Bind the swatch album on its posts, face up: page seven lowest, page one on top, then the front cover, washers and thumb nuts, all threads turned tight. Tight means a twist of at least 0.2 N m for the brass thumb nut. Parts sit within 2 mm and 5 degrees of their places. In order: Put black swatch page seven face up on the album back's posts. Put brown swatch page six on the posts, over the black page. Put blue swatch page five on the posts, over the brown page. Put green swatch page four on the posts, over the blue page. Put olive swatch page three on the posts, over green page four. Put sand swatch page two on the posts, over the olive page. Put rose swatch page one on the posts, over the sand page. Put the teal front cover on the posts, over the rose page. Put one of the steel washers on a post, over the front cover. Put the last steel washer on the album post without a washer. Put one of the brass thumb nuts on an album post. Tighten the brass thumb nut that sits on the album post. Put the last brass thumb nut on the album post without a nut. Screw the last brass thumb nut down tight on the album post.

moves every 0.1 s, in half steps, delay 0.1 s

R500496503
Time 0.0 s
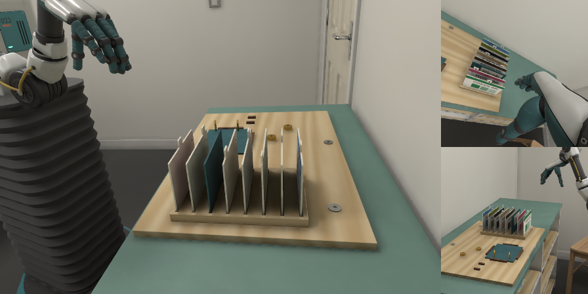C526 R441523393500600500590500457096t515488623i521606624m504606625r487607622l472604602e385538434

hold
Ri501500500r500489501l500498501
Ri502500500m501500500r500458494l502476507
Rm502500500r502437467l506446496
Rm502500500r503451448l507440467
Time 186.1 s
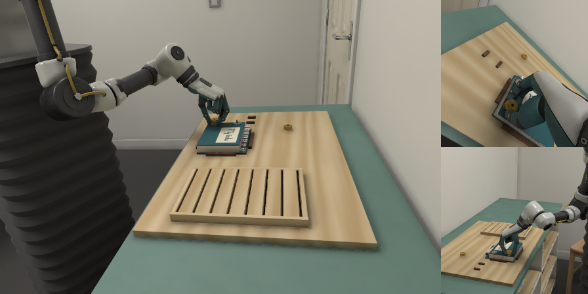C526 R486586480500600501596500471017t514529624i525561626m506561625r490542556l478542551e403548432

R497496503499592501500
R497496503499566501500
R499496501499534501500
Rt505515496i497490496m500494498r500501500
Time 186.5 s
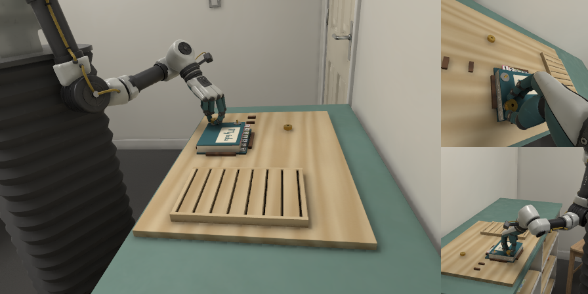C526 R486586481500600501572500431017t514529624i525561626m506561625r490542556l478542551e406549445

hold
hold
Rt502510498i499493498m500497499
R497496503499494499500t500502500i500498500m500499500
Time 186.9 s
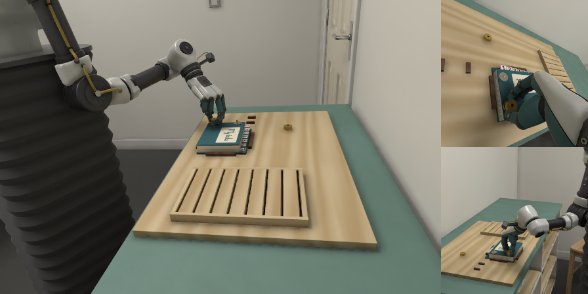C526 R486586480500600500571500429017t516529625i524561626m506560625r490543556l478542551e407549446

R497496503499474499500t499499500i500501500m500502500
R499498501500450500500t499497500i500503500m500504500
R500498500500420500500t499494499i500508499m500507499r500499501l500500501
R500498500500398500500t500494499i500509499m500508499r500498503l501498503
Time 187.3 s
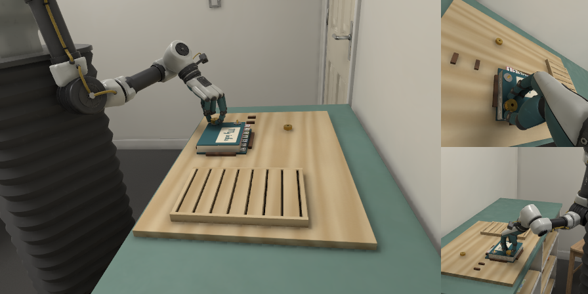C526 R486586481500600500586500449023t515526625i524564626m506564626r490543556l478542551e404549442

R499496501500384500500t500498500i500505500m500505500r500497504l501497504
R499496501500380500500t500501500r500499506l501498505
R498498504500382500500i500499500l500499504
R498498504500384500500r500499503l500500503
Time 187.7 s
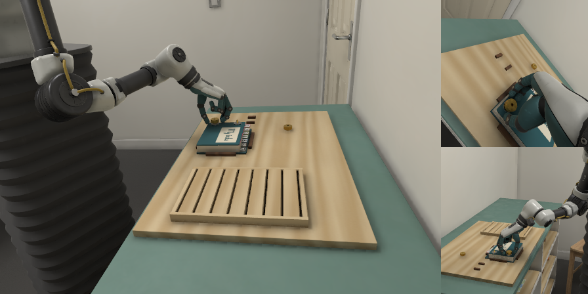C526 R486586481501600499592500538032t515523624i524571626m506570625r490541563l479539557e410540411

R498496504501396501500r500500502
R497496503501406501500r500500502l501500502
R497498503501414501500r500500502
R500498503500418500500
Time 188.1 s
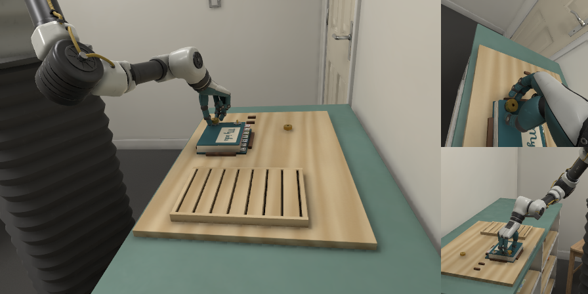C526 R485586481501600500553500585032t515524624i524570626m506570625r490540565l479539559e424526398

R501498501500422500500
R501496501499424501500
R500496500499422501500
R499496501500420503500
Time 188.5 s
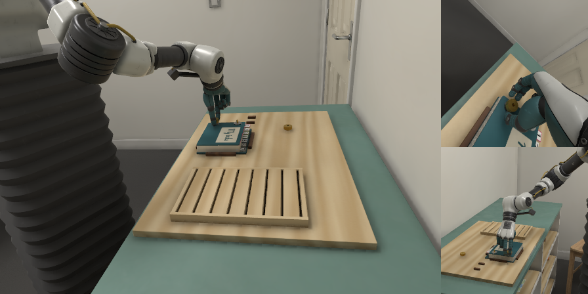C526 R485586481501600499492501600032t515524624i524570626m506570625r490540566l479539560e440516399

R499496501500414503500t500504500i500494500m500495500
R497496503499404501500
R497496503499402501500t500504500i500494500m500495500
R497496503499414501500t500504500i500494500m500495500
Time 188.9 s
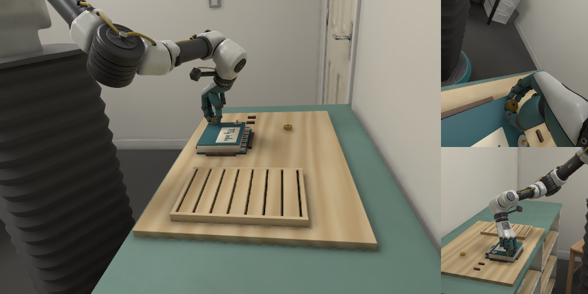C526 R485586481501600500433501574023t515527624i524564626m506565625r490540566l479539560e444525415

R499496501499436501500t500499500i500494500m500495500
R499498501499466501500i499494500m500495500
R499498499499492501500t499505499i499498499m500499499
R499498499499524499500t500512497i499496498m500499498r500501498l500501498
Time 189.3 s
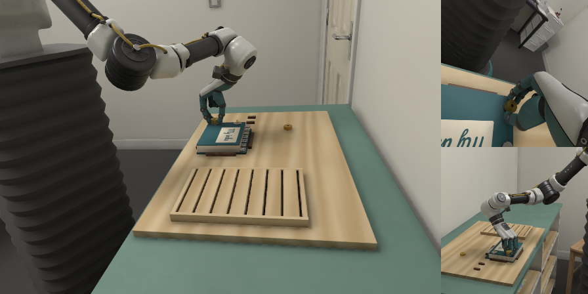C526 R485586481500600501415500552020t516526625i524560626m506561625r490540566l479539560e445528425

R500498497499552499500t500517496i499494498m500497498r500500497l500500497
R500498500500578500500t501516496i499493498m500494498r500500497l501500497
R499496501500596500500i498492497r500500497l501500497
R499496501501596499500t503513496m500493497r500500497
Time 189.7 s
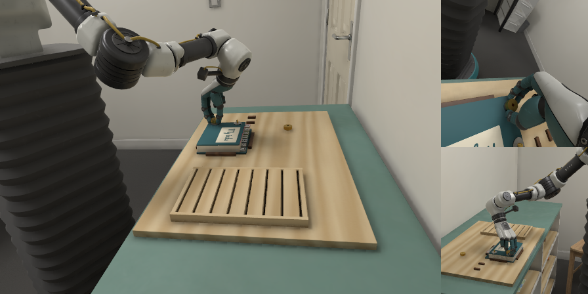C526 R485586481500600500443501582017t514529624i525561626m506563625r490540563l479539557e444524414

R499498501501590499500r500500497l500500498
R499498501501584499500r500500497l500500498
R499496501501578499500
R499496501501576499500t504514497r500501498l500501498
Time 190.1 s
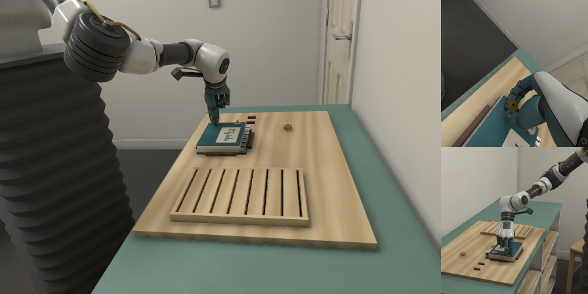C526 R485586481500600500502500600017t514529624i524561625m506562625r490540559l479539554e439516398

R500496503500578500500
R497496503500582500500
R499498501499586499500r499501499l500501499
R499498501500590497500
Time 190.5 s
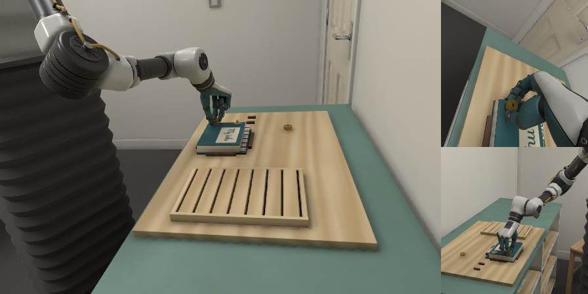C526 R485586481500600500556500583017t515529624i524561625m506563625r490541558l479540552e428523396

R500498503499602499500
R501498501499612499500r500501499l500501499
R500496500499620499500
R499496501499620499500
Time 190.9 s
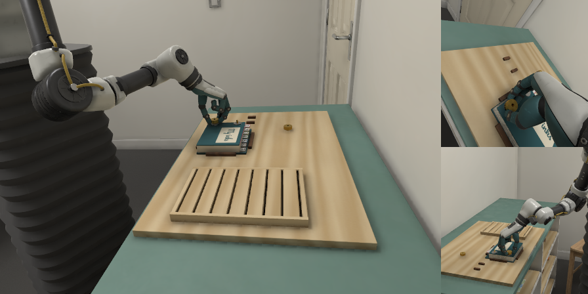C526 R486586481500600501597500524018t515529624i524561625m506562625r490542556l478542551e410540411

R499498501497618500500
R499496501497612500500
R499496501497592500500
R499496501497564500500
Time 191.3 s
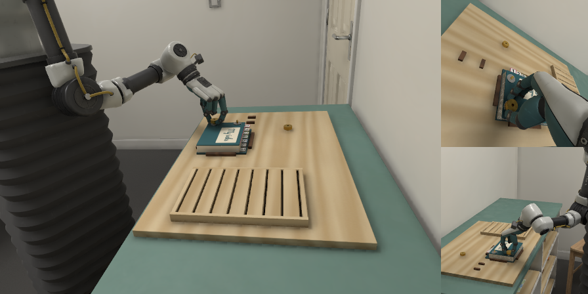C526 R486586481501600501581500441017t515529624i524561625m506562625r490542556l478542551e405549442

R499496501499534501500
hold
hold
Rt503513496i499493498m500494498r500501500
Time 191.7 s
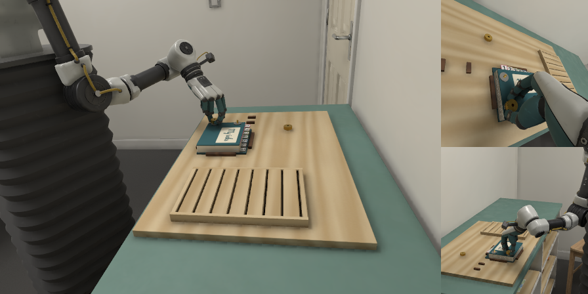C526 R486586481500600500571500430018t515529625i524561625m506562625r490542556l478542551e407549446

R499496501499494499500t501506499i499497499m500497499
R499496501499476499500t500499500i500501500m500501500r500499500
R499496501500452500500t500497500i500503500m500503500r500499500
R499498501500420500500t500496500i500504500m500504500
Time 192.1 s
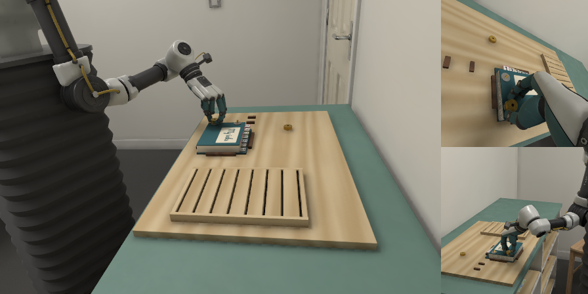C526 R486586481501600500579499438020t516528625i524562626m506563625r490542556l478542551e406549445

R500498500500396500500t499494500i500508500m500506500r500499502l500499501
R497498500500386500500t499496500i500506500r500499506l501498505
R499496501500382500500t500499500r500499506l500499504
R497498503500380500500t500501500l501498504
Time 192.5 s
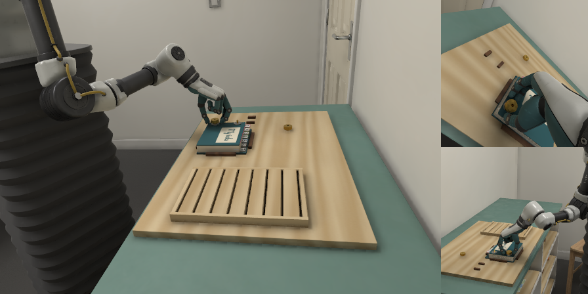C526 R486586481500600500600500506032t515522625i524570626m506569625r490541560l478540554e404546425

R498498504500382500500r500500502l501498503
R497496506501394501500r500500502l501499503
R498496504501406501500r500500502
R497496503501414501500r500500502
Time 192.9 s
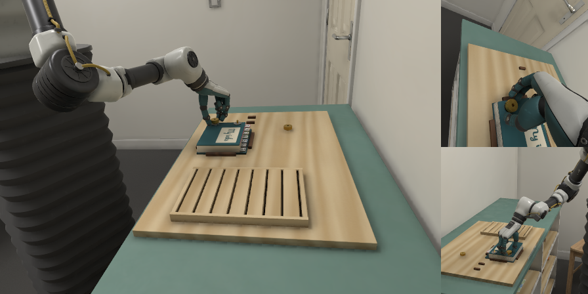C526 R485586481501600499559500581032t515523625i524570626m506570625r490540564l479539558e424526398

R499498501500420500500r500500502l500500501
R500498503500424500500l500500501
R501498501499424501500
R501496501500422503500
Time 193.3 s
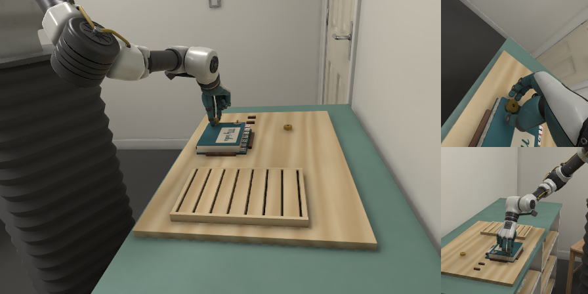C526 R485586481501600499506501600032t515523625i524570626m506570625r490540566l479539559e437517397

R499496501500420503500
R497496503501414501500t500506500i500494500m500495500
R497496503500404500500
R497496503499402501500t500506500i500494500m500495500
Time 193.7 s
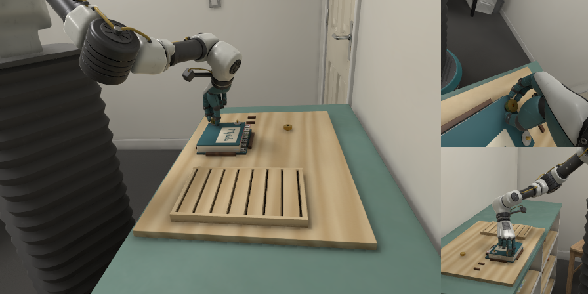C526 R485586481501600500447500585024t515527625i524566626m506566625r490540566l479539559e443522409

R497496503499414501500t500501500i500494500m500495500
R497496503499436501500i500494499m500495500
R499496501499466501500i500494500m500495500
R499496501499494501500i499499500m500495500
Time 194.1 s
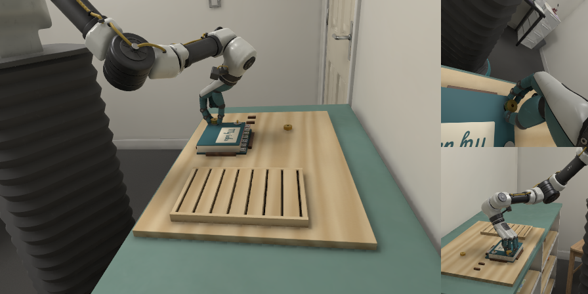C526 R485586481501600501415500553020t517526625i524561626m506561625r490540566l479539559e445528423

R500498500497524500500t499509498i499498499m500499499
R500498500499550499500t499515496i499495498m500497498r500500497l500501498
R500498500499578499500t500519494i499493497m499494496l501500497
R499498501500596500500t501517495r500500497l501501497
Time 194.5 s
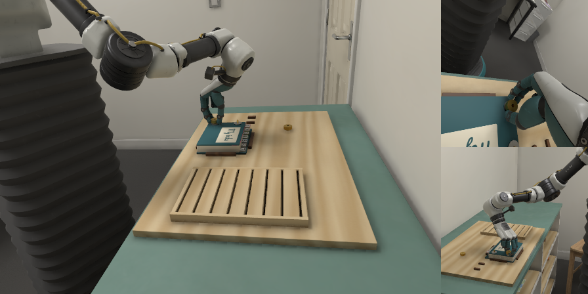C526 R485586481501600500429501571018t515528625i524560626m507562626r490541564l479539558e444527419

R499496501501596499500t502515496i498492498m499492497r500500497l501501498
R499496501501588499500r500500497l500500498
R499498501501582499500t503515496r500500497l500500498
R499498501501578499500
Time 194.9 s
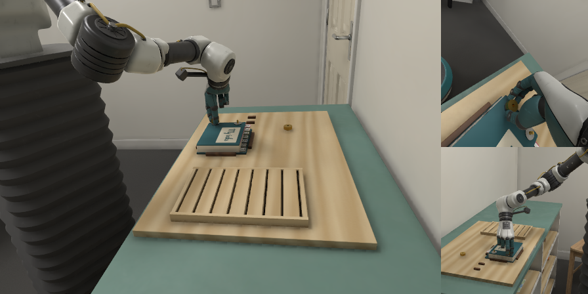C526 R485586481500600500495500600017t515529624i524560626m506562625r490540560l479540554e439516398

R499496501501578499500r500501497l500501498
R499496501500578500500
R499498501500580500500
R500498500499584499500r499501498l500501498
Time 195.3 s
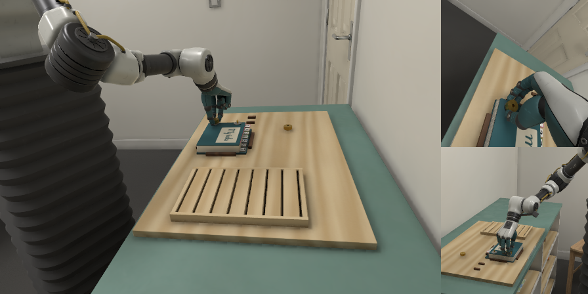C526 R485586481500600500542500591017t515529625i524560626m506562625r490541558l479541553e432520395

R500498500499592499500
R500498500499602499500
R500498500499614499500
R500498500497618500500
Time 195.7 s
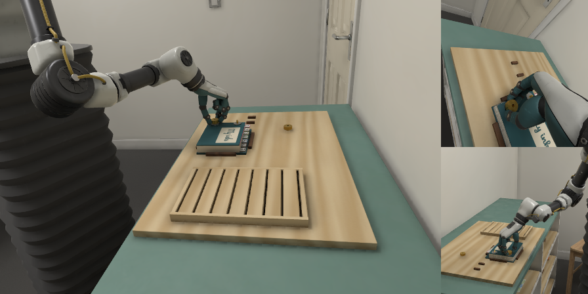C526 R486586481500600501590499544017t515529625i524560626m506562625r490542556l478542551e414535405

R500498500497620500500
R500498500497622500500
R497496500497614500500
R497496500497594500500
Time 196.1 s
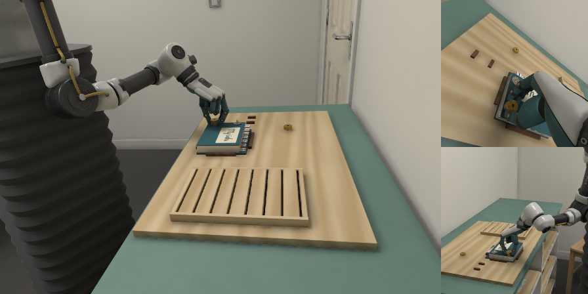C526 R486586481501600502592500462017t516528625i524560626m506561625r490542556l478542551e403548432

R497496500499564501500
R497496503499534501500
hold
R496496501499502501500
